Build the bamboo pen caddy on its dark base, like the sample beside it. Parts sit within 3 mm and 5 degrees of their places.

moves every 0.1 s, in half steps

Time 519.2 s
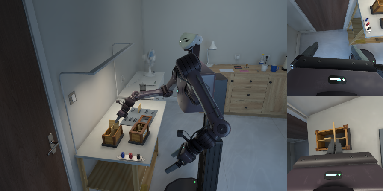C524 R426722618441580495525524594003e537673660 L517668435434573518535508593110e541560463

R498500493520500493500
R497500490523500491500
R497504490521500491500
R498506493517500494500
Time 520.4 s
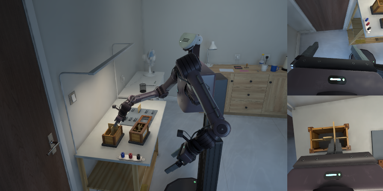C524 R425729615449585515526499596003e527672654 L517668435434573518535508593110e541560463

R504550501
R503544503
R501532503
R501522503
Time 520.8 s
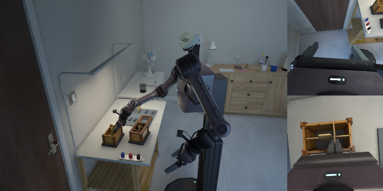C524 R425738615449585515526499597003e526671654 L517668435434573518535508593110e541560463

hold
R502502501
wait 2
R502498501500500500515
hold
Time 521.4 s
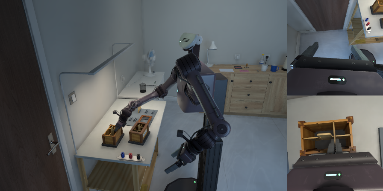C524 R425740615449585515526499596003e526671654 L517668435434573518535508593110e541560463

hold
hold
hold
hold
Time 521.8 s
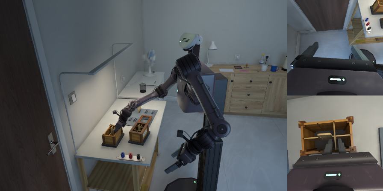C524 R425740615449585515526499596018e525671654 L517668435434573518535508593110e541560463

R503488503e504504495
R503470503
R505444508500504500500
R510418523500510500500
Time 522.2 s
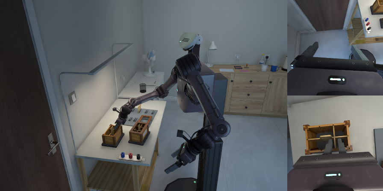C524 R425734615449585515527499596018e527672654 L517668435434573518535508593110e541560463

R522420555500522500500
R537444595500538500500
R547470623500550500512
R552488633500556500500
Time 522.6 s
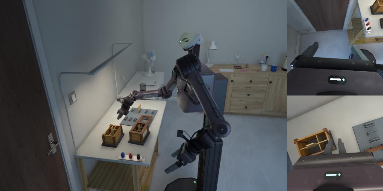C524 R432721633454585528551499586018e535675657 L517668435434573518535508593110e541560463

R553498636500558500500
R555500636500558500500
R556500635500556500500
R557500631501556498500
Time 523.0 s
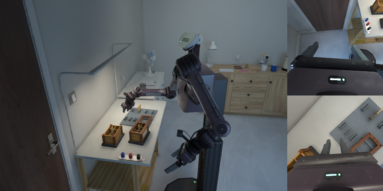C524 R445720666472585545585500553030e545677659 L517668435434573518535508593110e541560463

R557500631501558498500
R557500631500558500500
R557500631502556501500
R556500628502556501500
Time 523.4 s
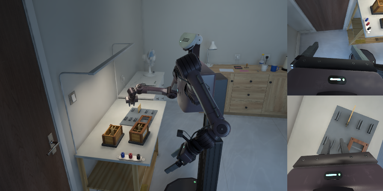C524 R457720694494585553599500512030e549677660 L517668435434573518535508593110e541560463

R556504624500556500500
R554510617500552500500
R546522599502544501500
R534542573502532501500
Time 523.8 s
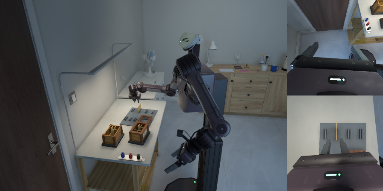C524 R468725718513585551597500476030e547673665 L517668435434573518535508593110e541560463

R520550544502520501500
R508542518e490496503
R504526501
hold
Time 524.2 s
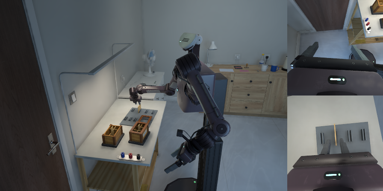C524 R470733722516585551595500470030e545672666 L517668435434573518535508593110e541560463

hold
hold
hold
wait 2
R501500498
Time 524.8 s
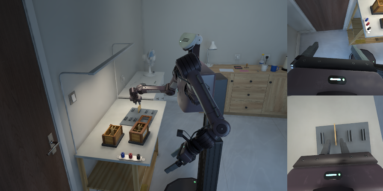C524 R470733722516585551595500470030e546672666 L517668435434573518535508593110e541560463

hold
R501498498
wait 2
R505512504
R505526508498500499500
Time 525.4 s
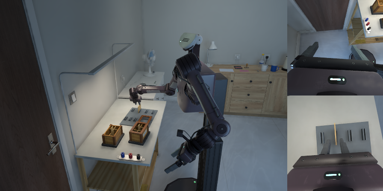C524 R470733721515585551595500470030e545672666 L517668435434573518535508593110e541560463

R508534514
R507536515
R507532511
R505522508
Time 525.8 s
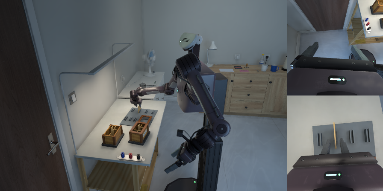C524 R471742724516585550595500470030e543671667 L517668435434573518535508593110e541560463

R504512506
hold
hold
R503496499500500500470
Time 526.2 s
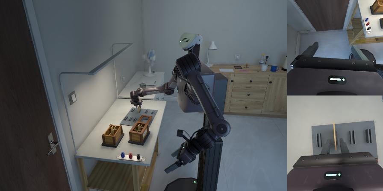C524 R471743725516585550595500470030e543671667 L517668435434573518535508593110e541560463

R503498499
hold
hold
hold
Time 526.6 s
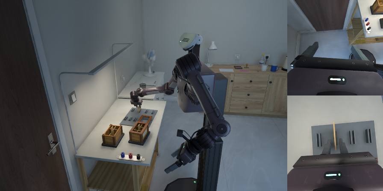C524 R471743725516585550595500470018e543671667 L517668435434573518535508593110e541560463

hold
hold
hold
hold
hold
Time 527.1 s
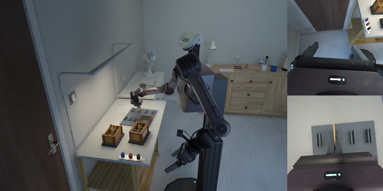C524 R471743725516585550595500470003e543671667 L517668435434573518535508593110e541560463

R503478499
R503452499
R502420501
R501396498
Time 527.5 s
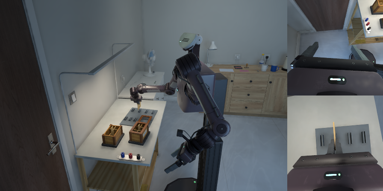C524 R471730725516585550596500470003e545671667 L517668435434573518535508593110e541560463

R498384489500496500500
R493390474499490497500
R478414438500478494500
R462442404500466494500
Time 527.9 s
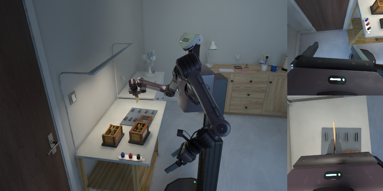C524 R468711718512585551598498479003e545674663 L518668435434573518535508593110e541560463

R453472382501458492500
R450490372501454492500
R449498369500452494500
R449500369500452494500
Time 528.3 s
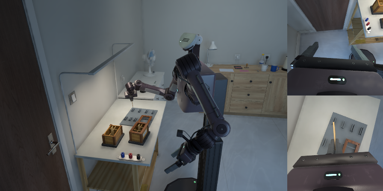C524 R456707688497584555598492517003e543678656 L517668435434573518535508593110e541560463

R449500369501452492500
R449500369501452492500
R448500371502452494500
R448500371504452495500
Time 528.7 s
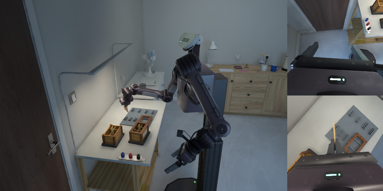C524 R444707659482583553585486551003e537680649 L517668435434573518535508593110e541560463

R449500369504452495500
R451500370504452495500
R450498372504452495500
R451498370504452495500
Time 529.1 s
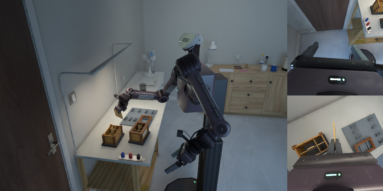C524 R432707630467582547560480577003e527677643 L517668435434573518535508593110e541560463

R452500373506454496500
R453502375505454498500
R459506393504460500500
R468514415503468499500
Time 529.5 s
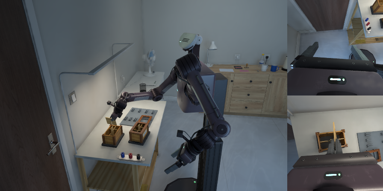C524 R422708604455581539532474591003e514670637 L517668435434573518535508593110e541560463

R481522450501480498500
R493524480500492500500
R501516498
hold
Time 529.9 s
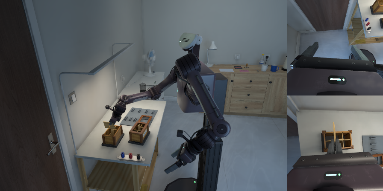C524 R420713599453581536526473593003e510667636 L517668435434573518535508593110e541560463

hold
R502498501
hold
R505498504497498501500
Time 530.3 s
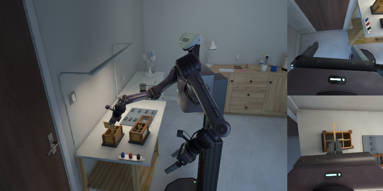C524 R420713599453581536527474593003e510667636 L517668435434573518535508593110e541560463

R507500505
R506506507
R504512506
R503518503
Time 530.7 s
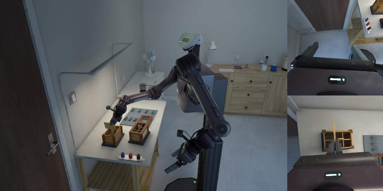C524 R421714599453581535526475593003e510667638 L518668435434573518535508593110e541560463

R504522501
R504522501
R501516503
R501512503
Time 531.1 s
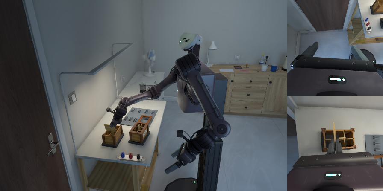C524 R420719599453581535526475593003e510666638 L517668435434573518535508593110e541560463

R501510503
R503508503
R504504501
R504502500
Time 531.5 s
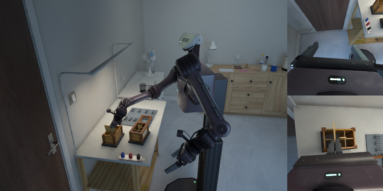C524 R421721599453581535526475593003e510666639 L517668435434573518535508593110e541560463

R504502500
R506502502497498501500
R504502506493498502500
R503502508484500503500e516510519
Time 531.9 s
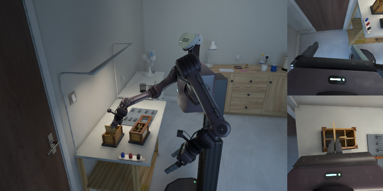C524 R421722600452582532525478594003e511666640 L517668435434573518535508593110e541560463

R503500510478500502500
R502500511475500503500
R502502511477500504500
R502506511481500504500
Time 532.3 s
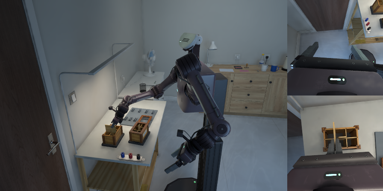C524 R421722602450585518526495597003e516668646 L517668435434573518535508593110e541560463

R503508510484500503500
hold
hold
hold
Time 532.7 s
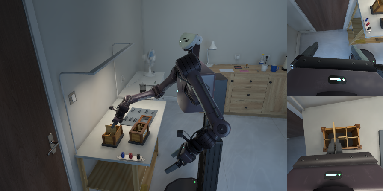C524 R421724603449585513526500597003e518669649 L517668435434573518535508593110e541560463

hold
R501512503
R501528503
R501542503
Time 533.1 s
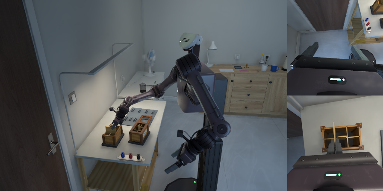C524 R421728603449585513526501597003e518668649 L517668435434573518535508593110e541560463

R501548503
R501550503
R503550503
R503562503
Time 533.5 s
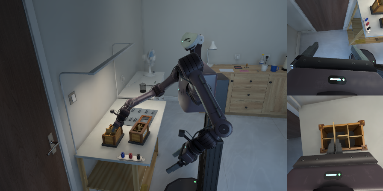C524 R422734603448584513526501597004e517667649 L519668435434573518535508593110e541560463

R500568504
R493524502
hold
hold
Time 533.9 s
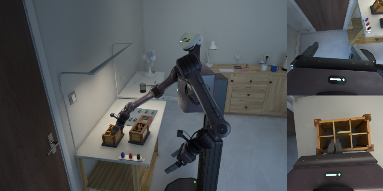C524 R422740603449585513526500597003e517668648 L517668435434573518535508593110e541560463

hold
R499514504
R499522504
R499524504
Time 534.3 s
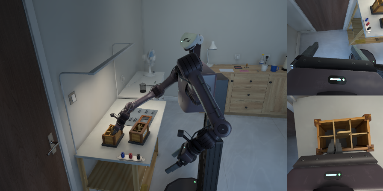C524 R422740603449585513526501597003e516668647 L518668435434573518535508593110e541560463

hold
hold
R498530506
R503528503
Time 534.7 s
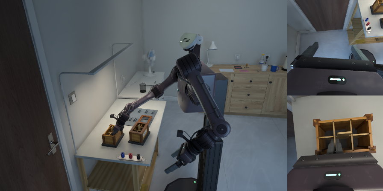C524 R421742603449585513526500597004e516668647 L517668435434573518535508593110e541560463

R507528503
R507528503
R507530503
hold
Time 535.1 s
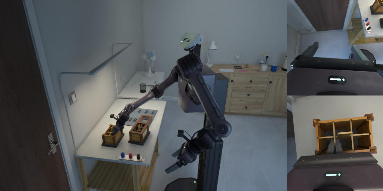C524 R420742603449585513526501597003e516668647 L518668435434573518535508593110e541560463

hold
R499502502
hold
hold
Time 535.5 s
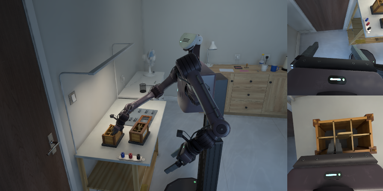C524 R420742603449585513526500597003e516668647 L517668435434573518535508593110e541560463

hold
R504498501
hold
hold
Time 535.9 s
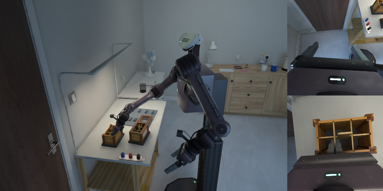C524 R420742603449585513526500597003e516668647 L517668435434573518535508593110e541560463

hold
R502498501500500500515
hold
hold
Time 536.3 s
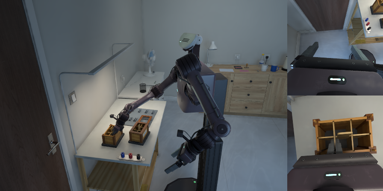C524 R421742603449585513526500597005e516668647 L518668435434573518535508593110e541560463

hold
hold
hold
R503498503
R507496505
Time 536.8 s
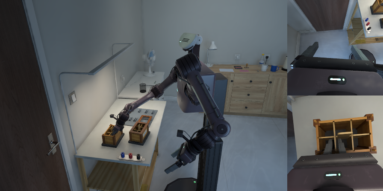C524 R421742603449585513526500597018e516668647 L517668435434573518535508593110e541560463

R509484505
R509446505
R511412511499500502500
R534410530500500504500
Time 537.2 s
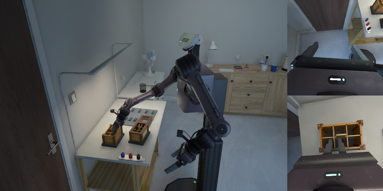C524 R423729604448585513526501597018e518668651 L517668435434573518535508593110e541560463

R559428554503502508524
R579454575503502510500
R590476585503502510500
R595490587505502510500
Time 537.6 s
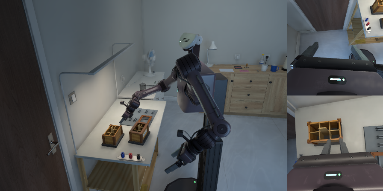C524 R438720618443581515527500596028e532665668 L518668435434573518535508593110e541560463

R597496588504502512500e579424601
R598500586502502511500
R596500586504502512500
R596500586504502512500
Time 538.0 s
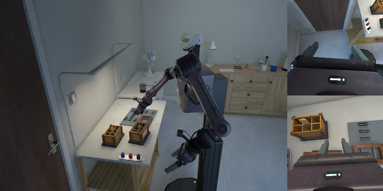C524 R462720639436574519528500596042e549643689 L518668435434573518535508593110e541560463

R594504585502502511500
R585516579502502511500
R574534569505502510500
R555556553503502508500
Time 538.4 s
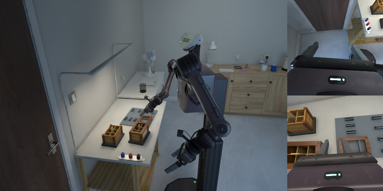C524 R480726654431569521529500596042e556627694 L518668435434573518535508593110e541560463

R534572534502502505500
R517576517
R508570507
R504552501
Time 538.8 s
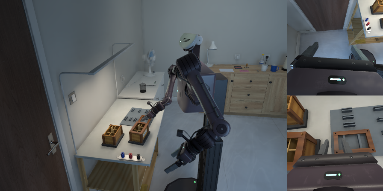C524 R483740658430568522529500596042e558638692 L517668435434573518535508593110e541560463

R503534499
R503516499
hold
hold
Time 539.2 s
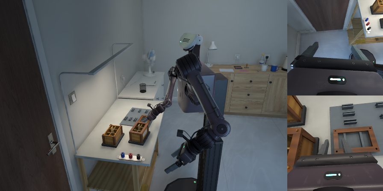C524 R483745658430568522530500596042e558642690 L517668435434573518535508593110e541560463

R497510503499500502500
R492522505
R490532505
R488536504
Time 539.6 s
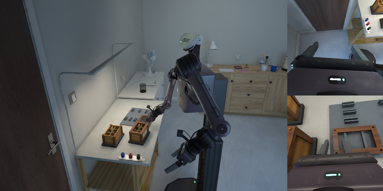C524 R481749659429567522530500596042e558646689 L517668435434573518535508593110e541560463

R490532505
R494522504
R499510502
R502502501
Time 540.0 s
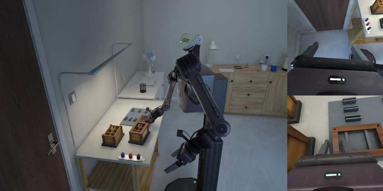C524 R479754659429567522530500596042e557650687 L517668435434573518535508593110e541560463

hold
R502500501500500500460
R502500501500500500460
R502498501500500500460
R502498501
R502500501500500500473
